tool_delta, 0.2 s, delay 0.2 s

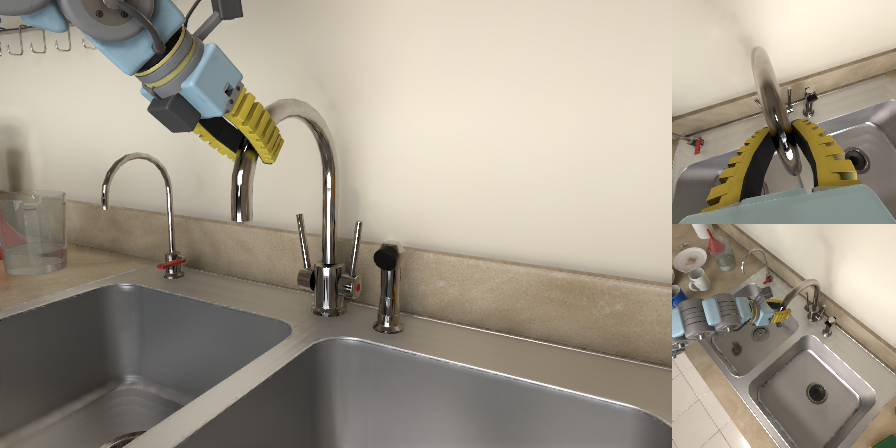R -88 34 562, 48 62 62, 82 -7 -57, 23. Camera 475, 0 20 98, 100 -2 0

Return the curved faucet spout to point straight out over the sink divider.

R478502476509503500569
